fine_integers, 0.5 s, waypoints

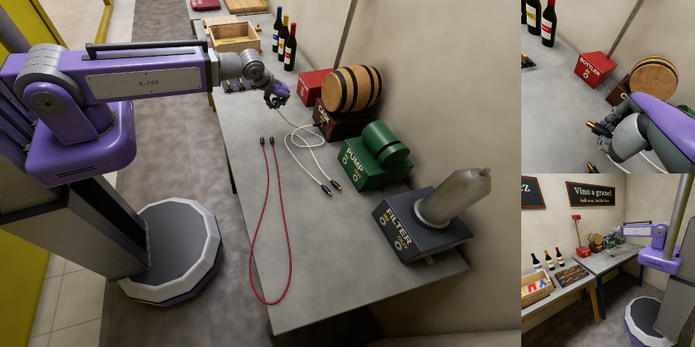R 639 42 960, -2 10 -99, 100 8 -1, 12, tips 15 34 122, 24 61 123, 7 60 123, -8 28 65, -17 31 57. Base. Camera 326 -634 1522, 21 55 -80, 94 -35 1
63909,4244,96003,-20756,-22399,-930,1157,1474,3357,12171,2373,6074,12253,714,5954,12326,-777,2816,6530,-1685,3098,5681,0,0,0

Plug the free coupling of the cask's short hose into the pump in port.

65215,-1406,96512,-27137,-14783,-1302,0,1673,4895,11613,2258,5532,12134,602,4992,11922,-777,2915,6338,-1658,3112,5735,-4,-1,-1
